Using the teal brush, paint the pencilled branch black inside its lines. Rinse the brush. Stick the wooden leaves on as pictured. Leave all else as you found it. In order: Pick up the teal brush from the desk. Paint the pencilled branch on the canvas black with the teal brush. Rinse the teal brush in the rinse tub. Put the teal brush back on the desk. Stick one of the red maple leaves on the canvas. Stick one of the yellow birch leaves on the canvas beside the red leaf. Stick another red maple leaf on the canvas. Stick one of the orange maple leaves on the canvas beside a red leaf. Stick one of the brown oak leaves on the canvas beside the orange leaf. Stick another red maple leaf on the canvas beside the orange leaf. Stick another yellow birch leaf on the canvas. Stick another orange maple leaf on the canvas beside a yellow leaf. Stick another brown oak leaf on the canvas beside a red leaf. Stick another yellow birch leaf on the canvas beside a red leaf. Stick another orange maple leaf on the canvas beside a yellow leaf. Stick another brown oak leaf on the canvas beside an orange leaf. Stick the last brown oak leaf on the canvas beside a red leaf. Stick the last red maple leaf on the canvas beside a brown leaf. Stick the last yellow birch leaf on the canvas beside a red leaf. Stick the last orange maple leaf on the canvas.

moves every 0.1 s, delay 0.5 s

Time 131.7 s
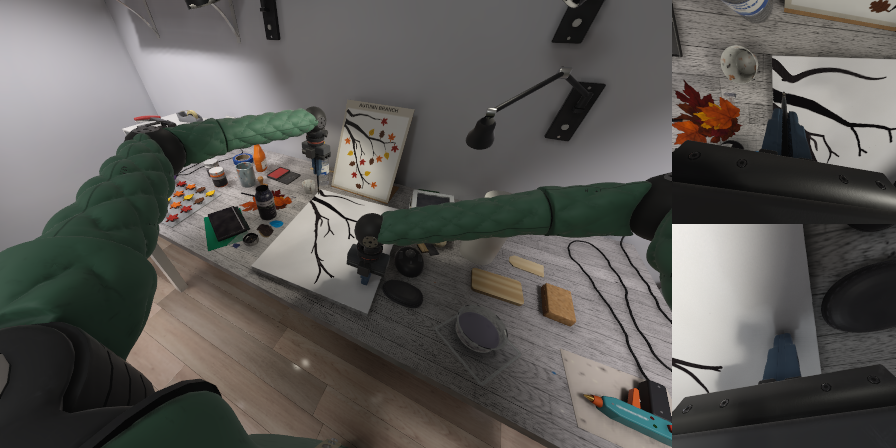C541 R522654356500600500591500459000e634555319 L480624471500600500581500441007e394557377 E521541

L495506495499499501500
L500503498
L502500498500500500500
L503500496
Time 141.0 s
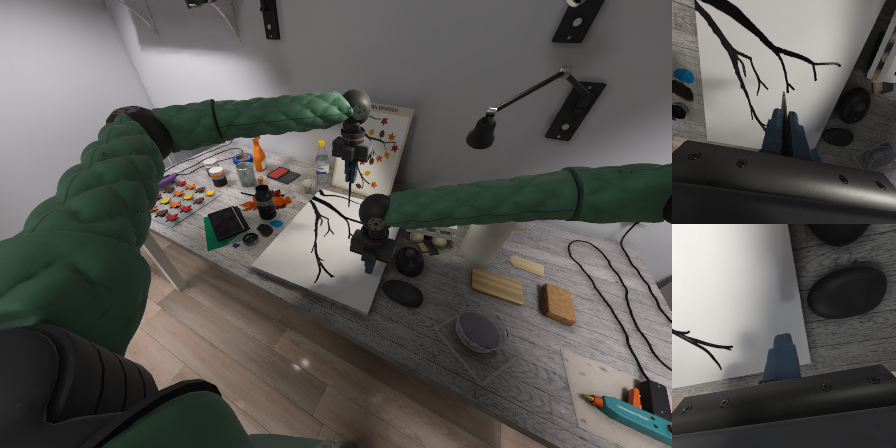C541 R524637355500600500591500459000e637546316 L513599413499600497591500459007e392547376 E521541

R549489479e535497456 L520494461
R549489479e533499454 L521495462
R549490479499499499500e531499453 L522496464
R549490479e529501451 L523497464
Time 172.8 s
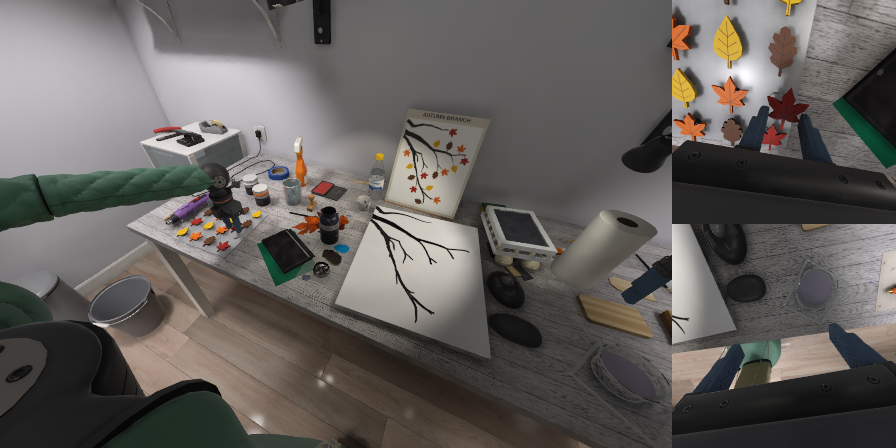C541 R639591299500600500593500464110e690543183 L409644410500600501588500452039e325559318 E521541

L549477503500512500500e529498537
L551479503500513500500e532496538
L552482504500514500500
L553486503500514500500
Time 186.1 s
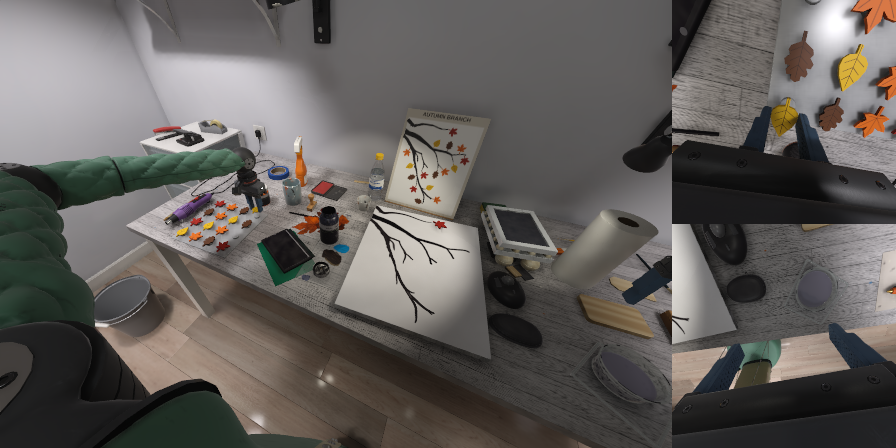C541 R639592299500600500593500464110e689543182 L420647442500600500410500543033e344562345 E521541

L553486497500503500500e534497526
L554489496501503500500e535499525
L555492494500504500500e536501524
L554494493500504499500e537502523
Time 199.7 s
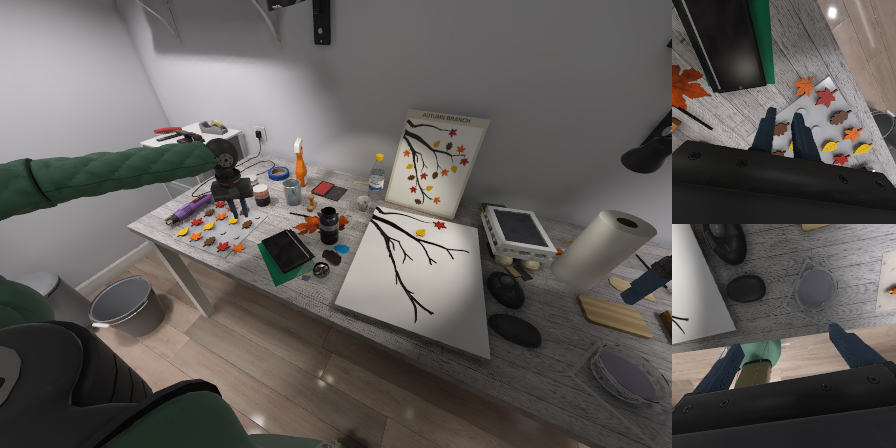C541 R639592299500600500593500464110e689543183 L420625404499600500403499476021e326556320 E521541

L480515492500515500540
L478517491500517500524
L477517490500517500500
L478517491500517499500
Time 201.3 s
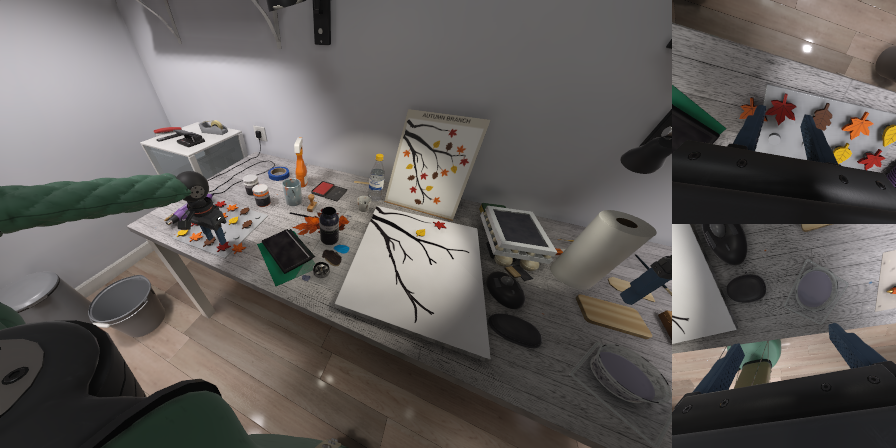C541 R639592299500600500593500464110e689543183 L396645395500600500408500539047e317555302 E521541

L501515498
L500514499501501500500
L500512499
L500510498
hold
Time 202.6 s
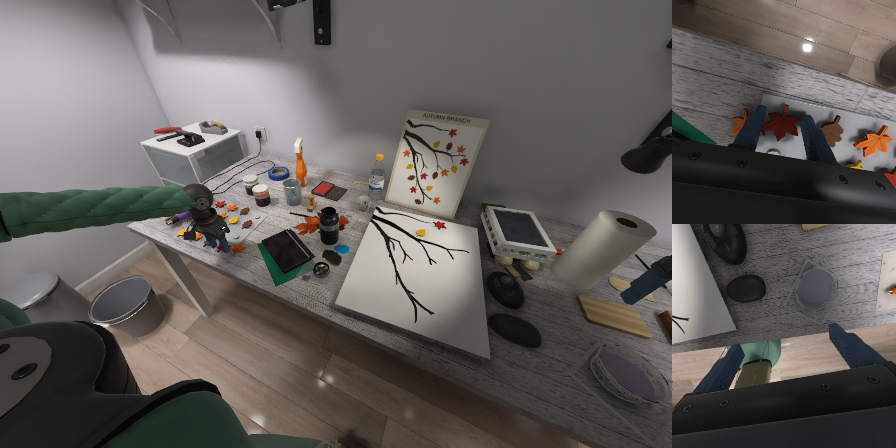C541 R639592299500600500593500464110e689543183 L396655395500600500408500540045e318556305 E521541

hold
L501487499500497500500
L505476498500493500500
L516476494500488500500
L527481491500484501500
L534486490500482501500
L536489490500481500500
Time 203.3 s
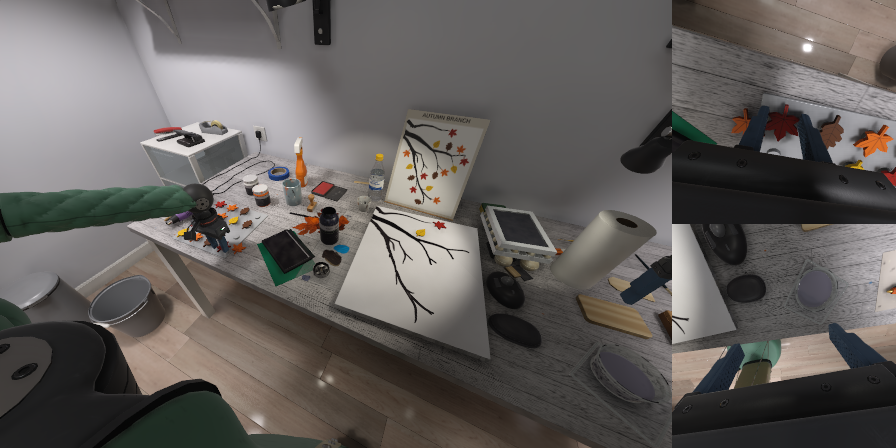C541 R639592299500600500593500464110e689543183 L396654394500600500408500539039e318556305 E521541

L537491489500481499500
L536491488500482499500
L536492488500482500500
L535493489500481500500
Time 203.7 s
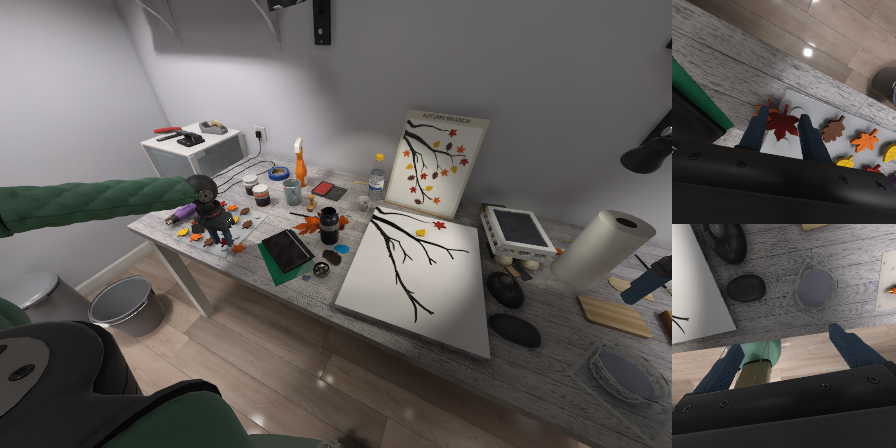C541 R639592299500600500593500464110e689543183 L405645392500600500402500520039e319556305 E521541

L535494490500481500500e514503527
L535494489500481500500e516502528
L535495489500482500500
L535497489500482500500
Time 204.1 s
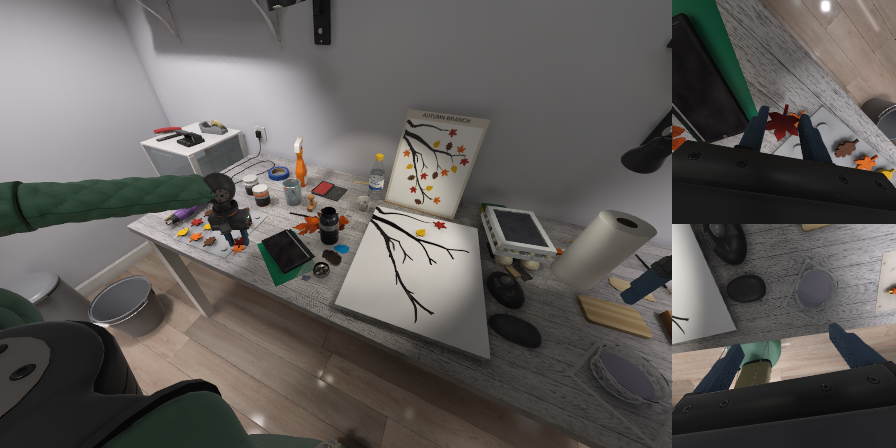C541 R639592299500600500593500464110e689543183 L421642387500600500400500492039e322557312 E521541

L534496490500481499500
L533497489500482499500
L534498489499482500500
L534498489500481500500e524506530
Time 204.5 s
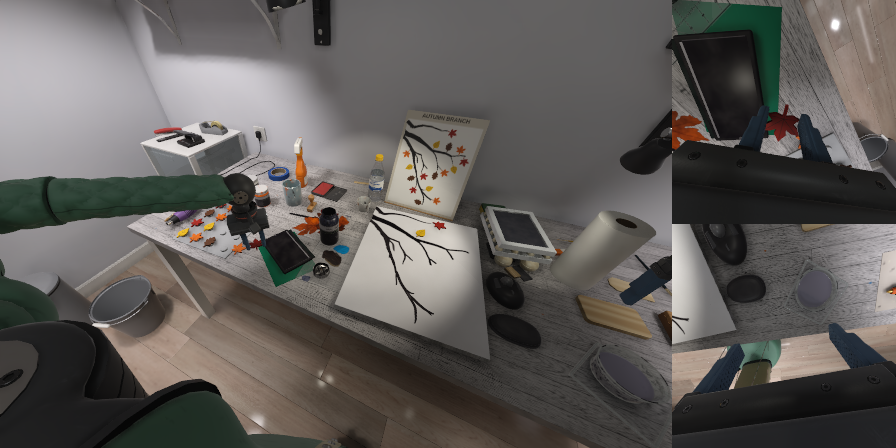C541 R639592299500600500593500464110e689543183 L434640384500600500406500467039e327559322 E521541

L534498490500481500500e523504529
L534498490500482499500e525506528
L533499490500482500500e525505528
L533499489500481500500
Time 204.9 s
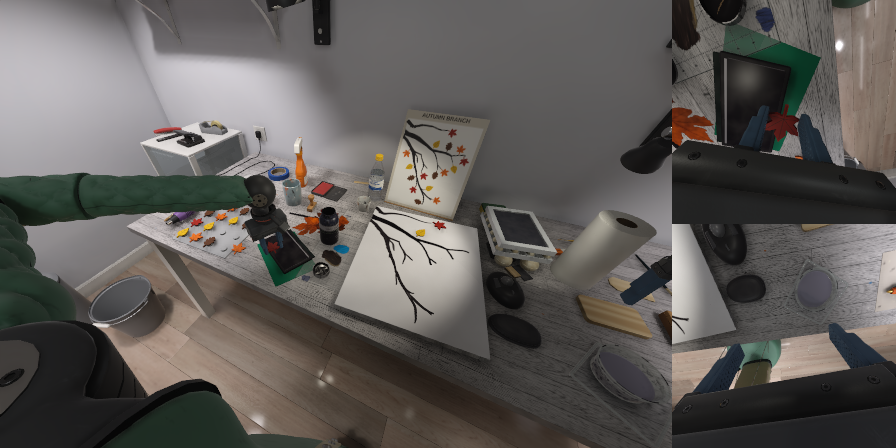C541 R639592299500600500593500464110e689543183 L451639378500600500421500439039e334561332 E521541

L533499490500481500500
L533499490500481500500
L533499490500482499500
L533500489500482499500
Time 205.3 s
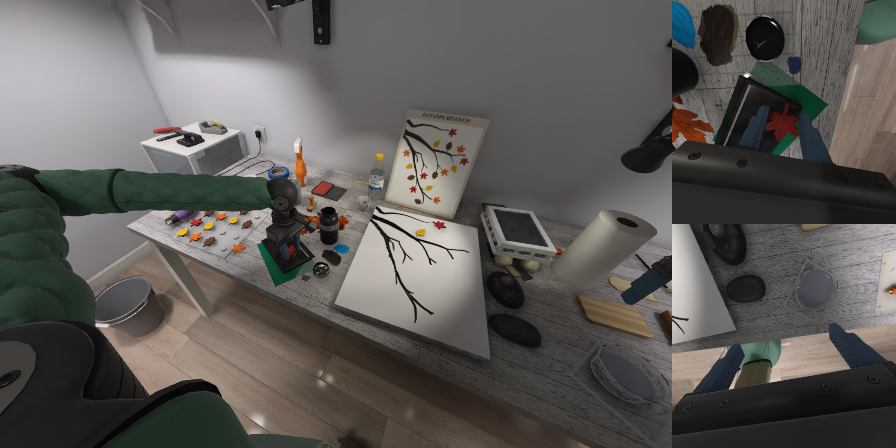C541 R639592299500600500593500464110e689543183 L466639374500600500441500419039e343563344 E521541

L533500489500481500500
L533500490500481500500e536508524
L533501490500482500500e534508522
L533501490500481499500e535509520
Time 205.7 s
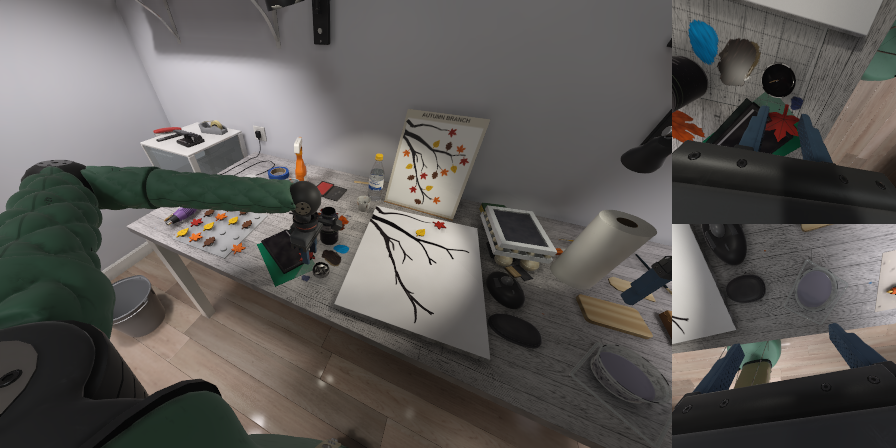C541 R639592299500600500593500464110e689543183 L481639370500600500466500406039e355566355 E521541

L532502490500481499500
L532503489500482500500
L533503490500482500500
L532503490500482500500
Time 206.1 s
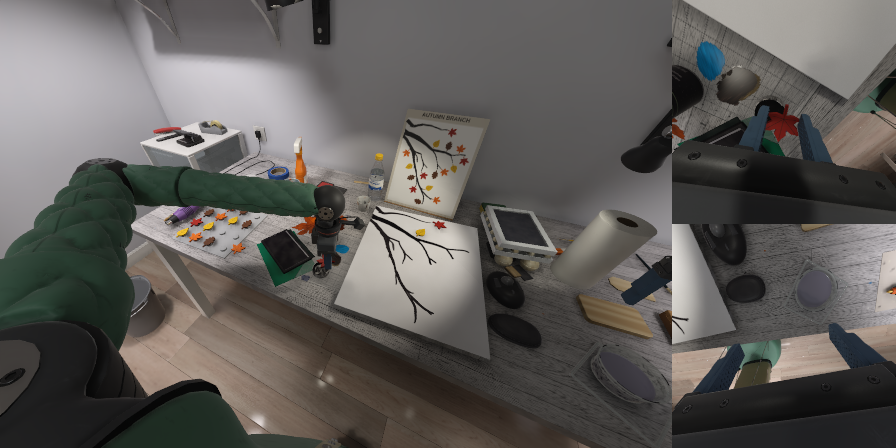C541 R639592299500600500593500464110e689543183 L496639365500600500494500400039e369570365 E521541

L532503490500482499500e538511513
L533503490500481499500e539511512
L532504490500481500500e539511511
L532505489500481500500
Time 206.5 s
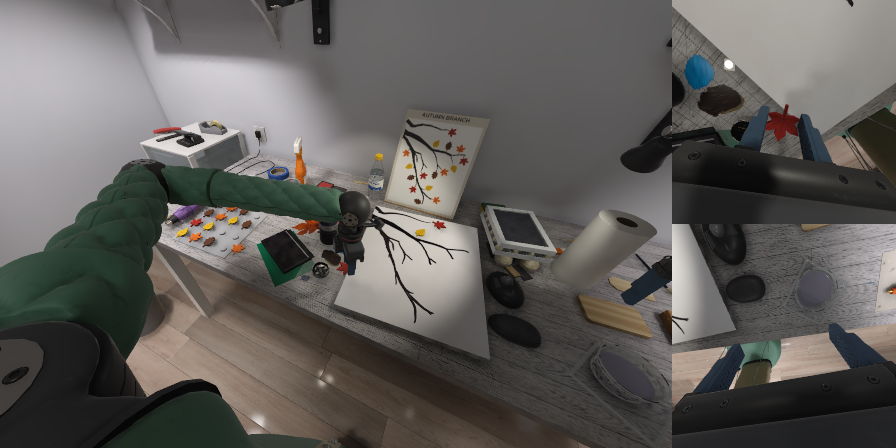C541 R639592299500600500593500464110e688543183 L511641361500600500522500403039e384574373 E521541

L532505490500481499500
L531505490501483499500
L524504493501486500500
L516502494500490500500
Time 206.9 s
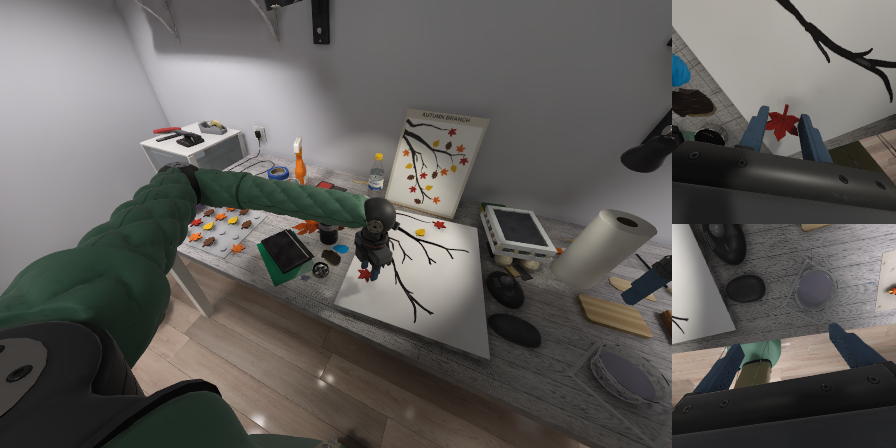C541 R639592299500600500593500464110e688543183 L525643357500600499549500413039e400579379 E521541

L508500497500495499500
hold
hold
L498499499500500500500
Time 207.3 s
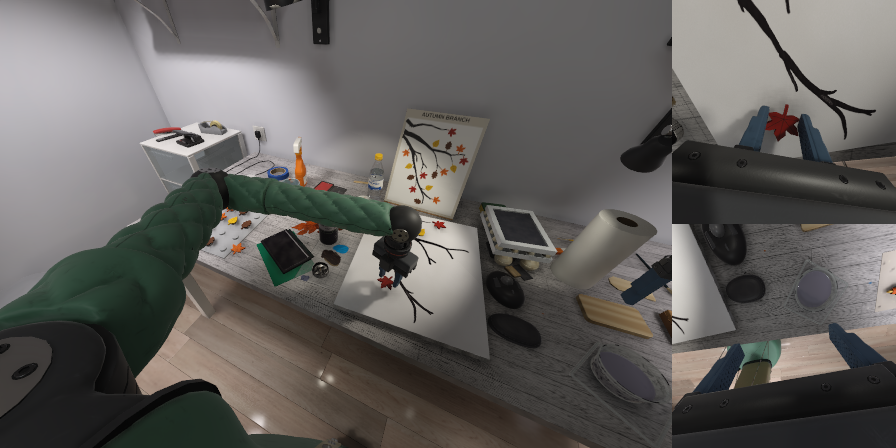C541 R639592299500600500593500464110e688543183 L538645353500600500569500427039e415585382 E521541

L499500499
L498506500
L497511500500501500500
L497512500
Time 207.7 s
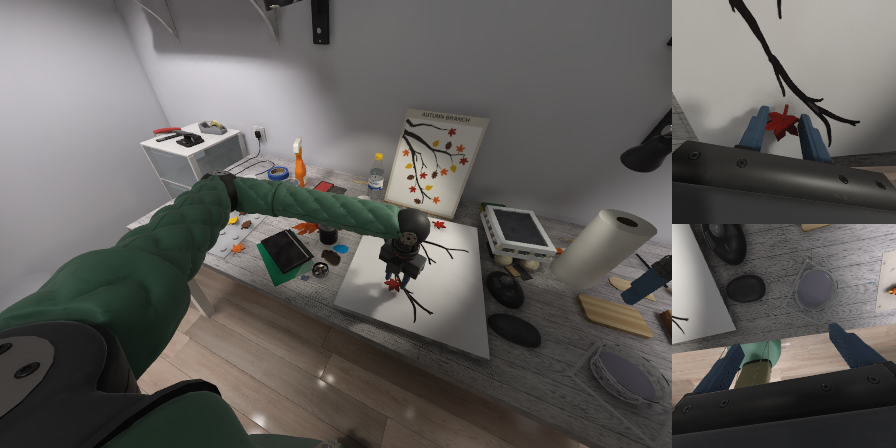C541 R638592299500600500593500464110e688543183 L543646352500600500575500434039e420587382 E521541

L498509500500501500500
L498507499
L499506499
hold
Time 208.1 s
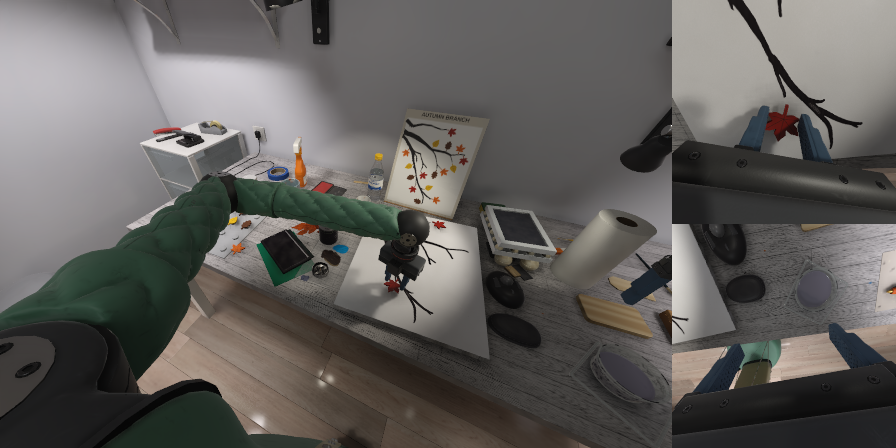C541 R638592299500600500593500464110e688543183 L542647352500600500575500434039e420587382 E521541

L499501500
hold
hold
L499500500
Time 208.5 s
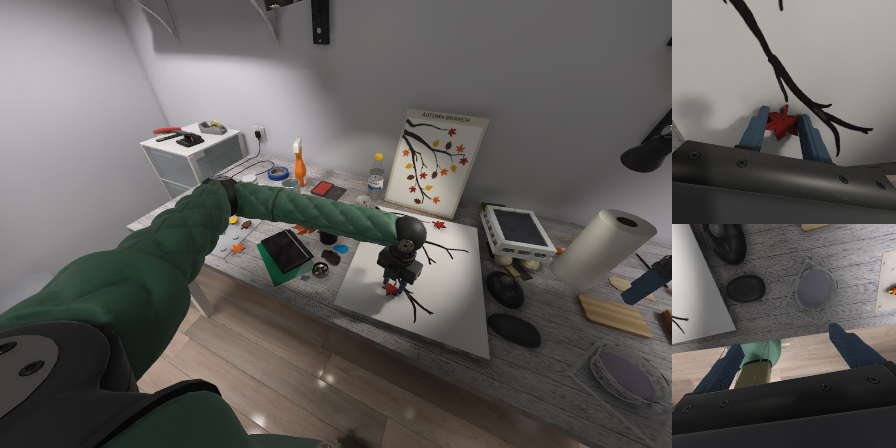C541 R638592299500600500593500464110e688543183 L542653352500600500574500433039e420590381 E521541

L499500500500500500510
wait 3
L499497499
L499492499e504495502
L498487500500499500500e501491503
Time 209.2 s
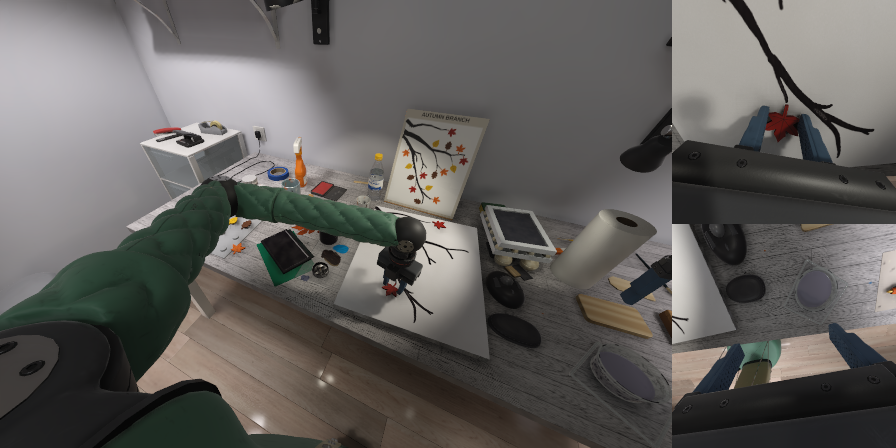C541 R638592299500600500593500464110e688543183 L542653352500600500574500433039e420590382 E521541

L491480502500496500500
L481475505500494500500
L466479510500494500500
L454485513500496500500
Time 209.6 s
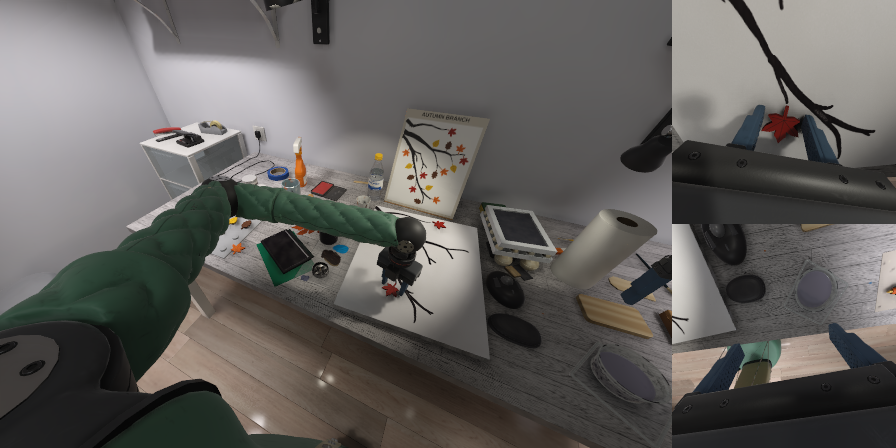C541 R638592299500600500593500464110e688543183 L542653352500600500574500433049e420590381 E521541

L449488515500496500500
L447489516500496500500e447486484
L448492516500496500500e447487481
L449493515500496500500e450489478
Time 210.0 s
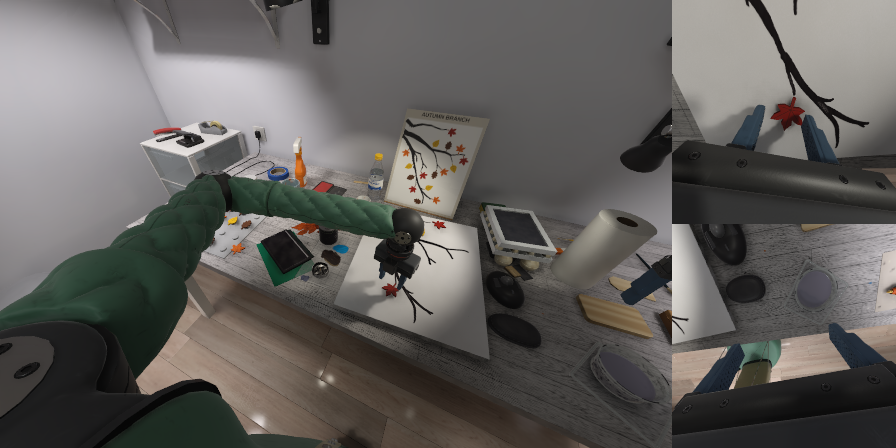C541 R638592299500600500593500464110e688543183 L538645353500600500578500437049e415585382 E521541

L448495515500495501500e451489476
L448496516500494501500e452489474
L449497516500494500500e455489472
L448498516500495500500
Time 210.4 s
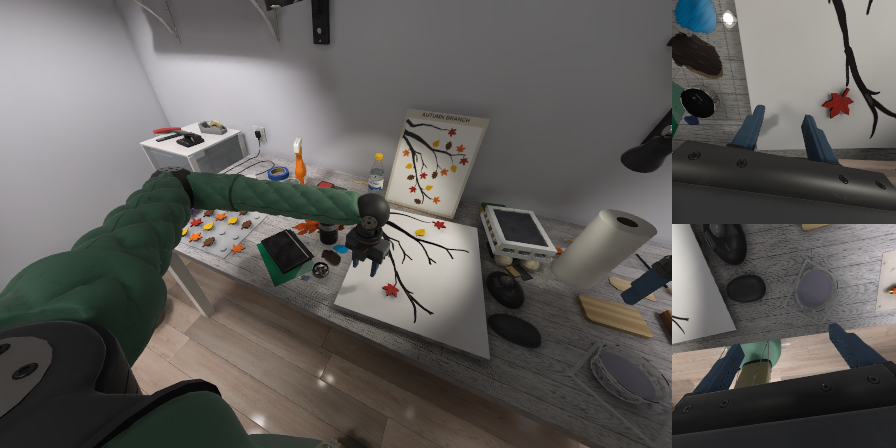C541 R638592299500600500593500464110e688543183 L520641359500600500581500442049e392580376 E521541

L447498516500495500500
L448499515500494500500
L447500516500494500500
L447501516500494500500
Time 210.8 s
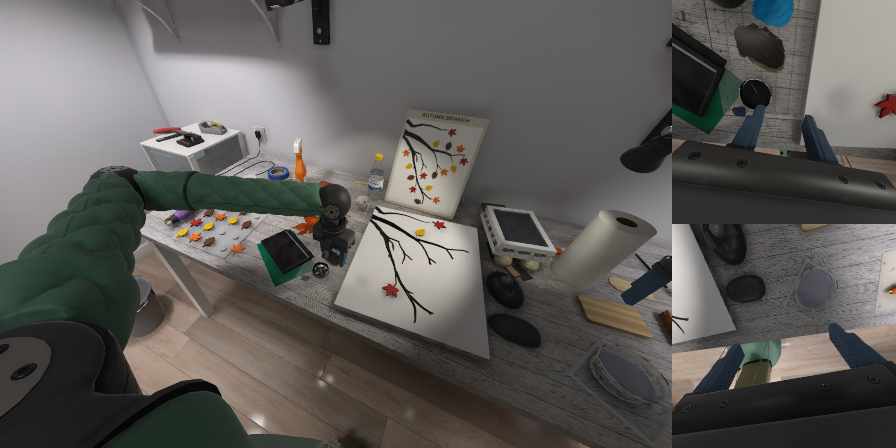C541 R639592299500600500593500464110e688543183 L495638367500600500586500449049e369575365 E521541

L449502516500494501500
L448503516500494501500e475487470
L448505516500494500500
L449506515501494500500
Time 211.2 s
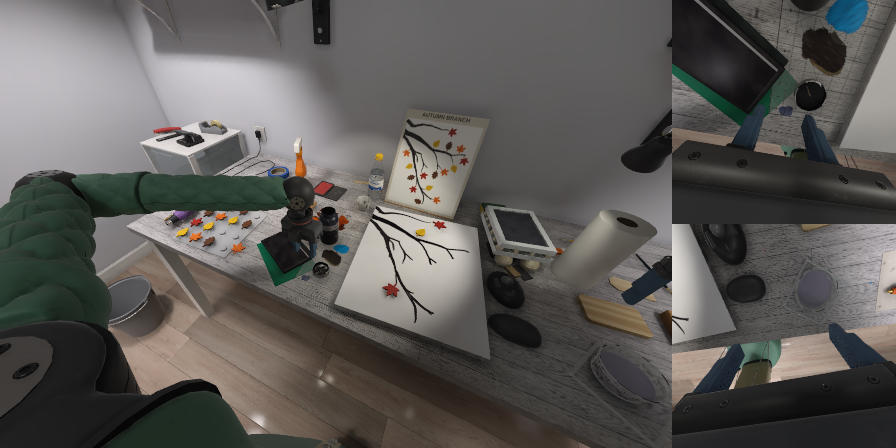C541 R639592299500600500593500464110e689543183 L472638374500600500590500456049e349570349 E521541

L449509515501494500500
L449509515500495500500
L451511515500495500500
L452512515500494501500
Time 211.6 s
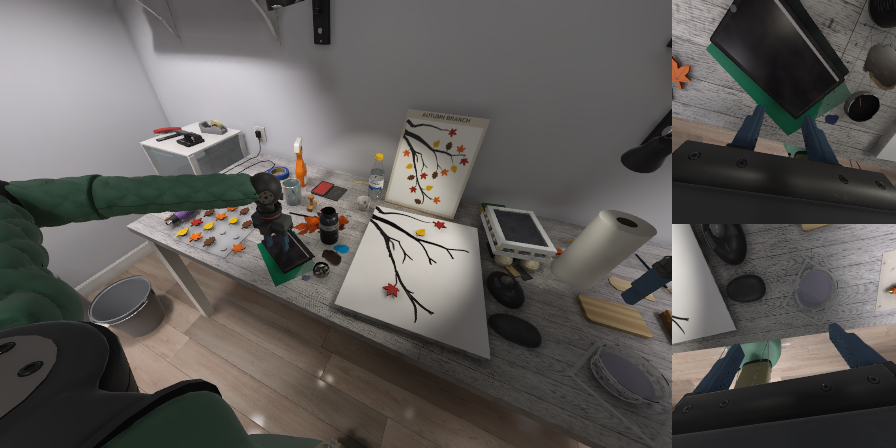C541 R639592299500600500593500464110e689543183 L450639382500600499594500465049e335564333 E521541

L461510511500495501500
L473507507500497500500
L487502503
hold
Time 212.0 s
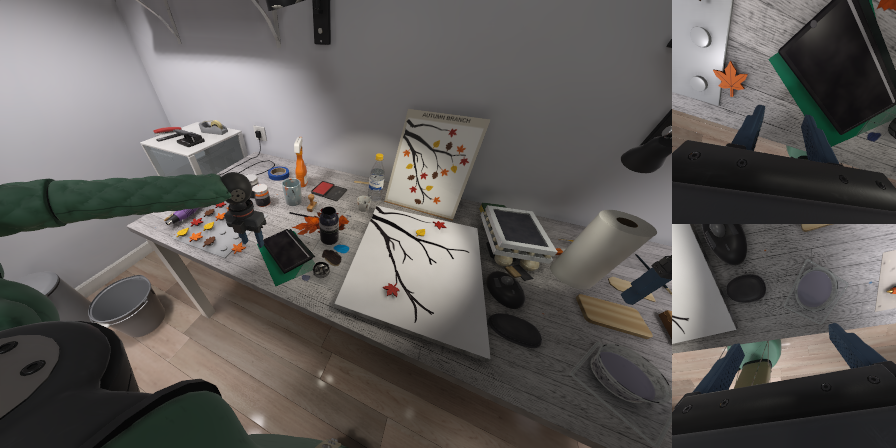C541 R639592299500600500593500464110e689543183 L427643389501600500596499473049e326560319 E521541

hold
L501499499
hold
hold
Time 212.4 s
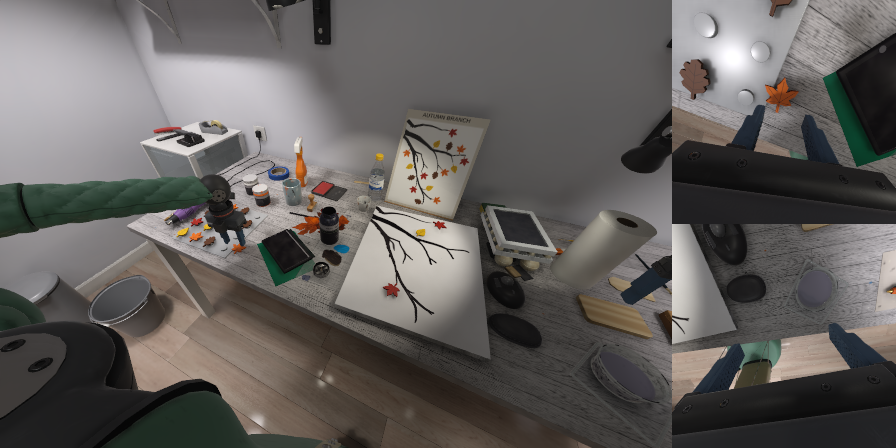C541 R639592299500600500593500464110e689543183 L411648395500600499598499480049e322558312 E521541

hold
L500499498
hold
hold
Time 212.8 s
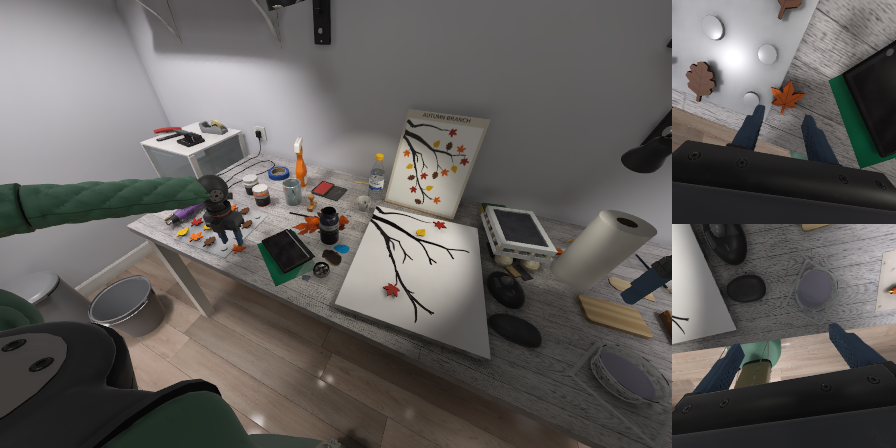C541 R639592299500600500593500464110e689543183 L409648395500600499598500480049e321558311 E521541

hold
L500502500501500503500
L500506500502500505500
L501509499503500506500
L502510499503500506500
L501510500502501505500
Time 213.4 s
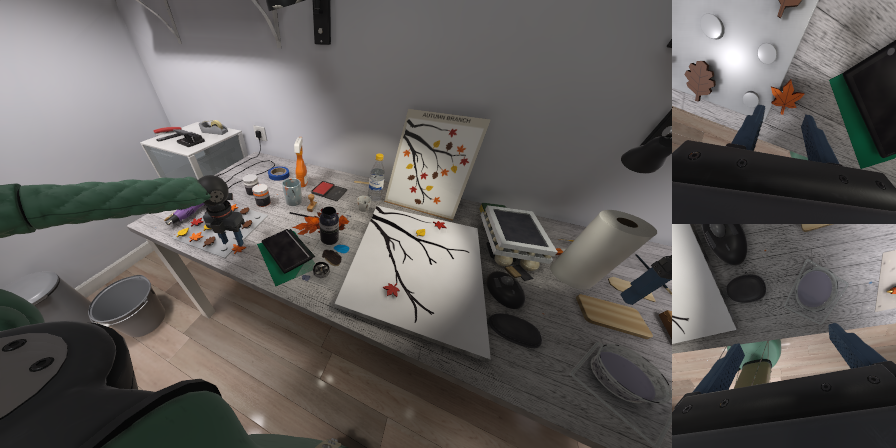C541 R639592299500600500593500464110e689543183 L409648395500600499598500480049e321558311 E521541

L500510500501500504500
L499509499501500502500
L499507499
L500503499
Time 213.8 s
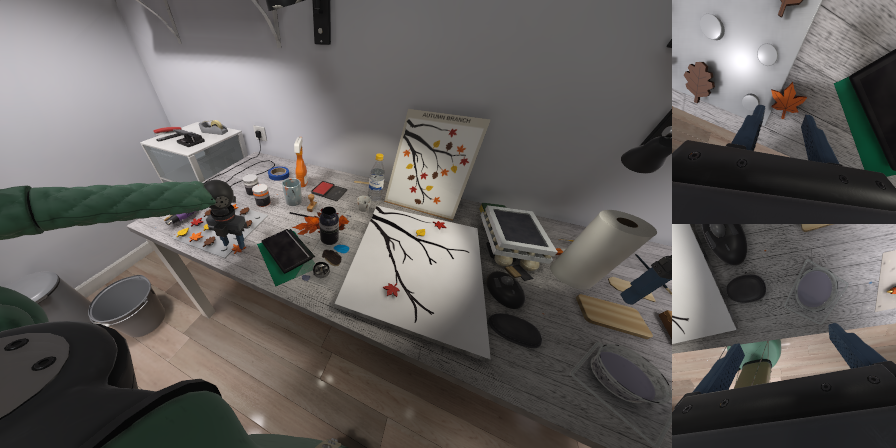C541 R639592299500600500593500464110e689543183 L409652395493600502598507480049e322559314 E521541

L500500499
hold
L500499500500500500460
L500499500500500500460
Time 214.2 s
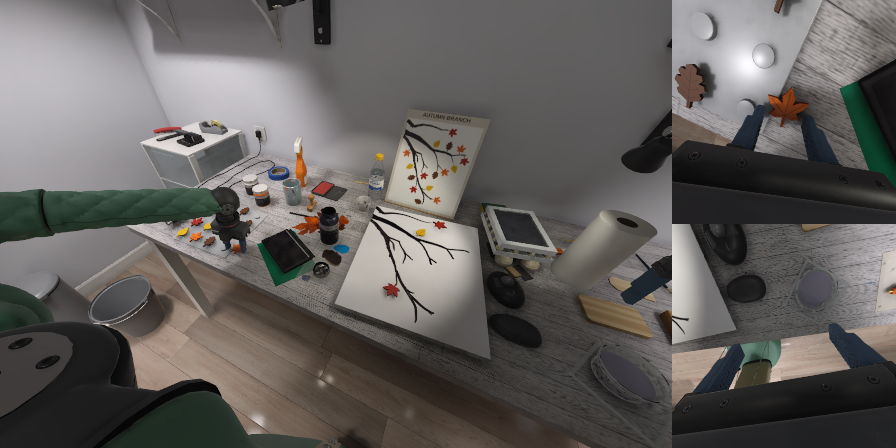C541 R639592299500600500593500464110e689543183 L409657395488599504597512480049e324561316 E521541

L500499499500500500460
L500499499500500500490
L500499499500500500490
L500499499500500500490
hold
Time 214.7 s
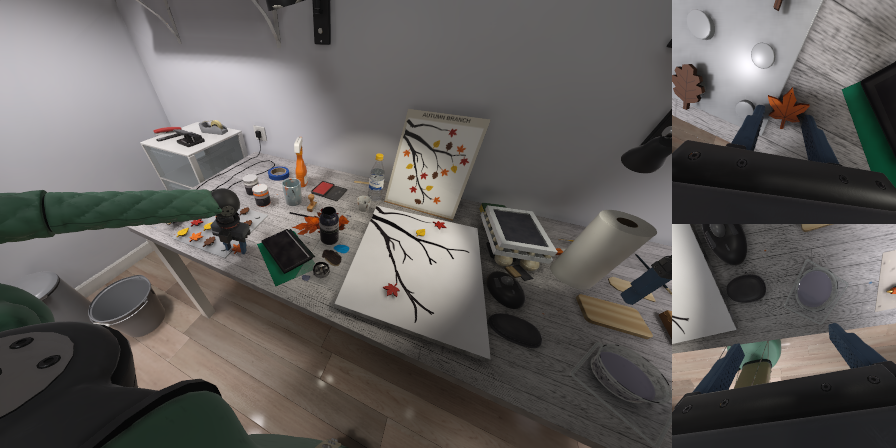C541 R639592299500600500593500464110e689543183 L409658395488599504597512480049e324561317 E521541

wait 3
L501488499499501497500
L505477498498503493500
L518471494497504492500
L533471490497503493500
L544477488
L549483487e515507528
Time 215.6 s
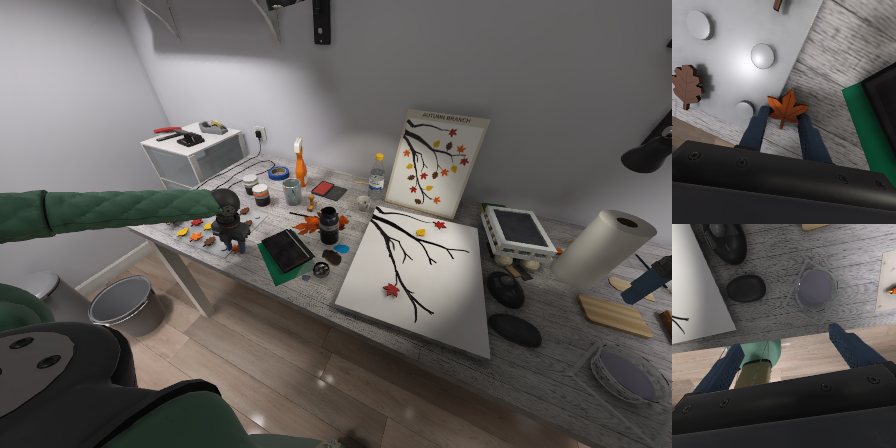C541 R639592299500600500593500464110e689543183 L409658395488599504597512480039e324561317 E521541

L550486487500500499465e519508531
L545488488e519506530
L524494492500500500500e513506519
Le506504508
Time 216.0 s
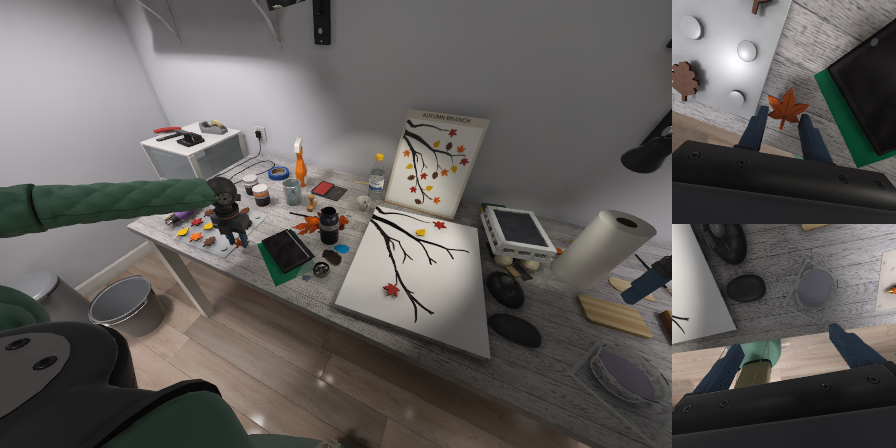C541 R639592299500600500593500464110e689543183 L417647393499600500597501475040e324559316 E521541

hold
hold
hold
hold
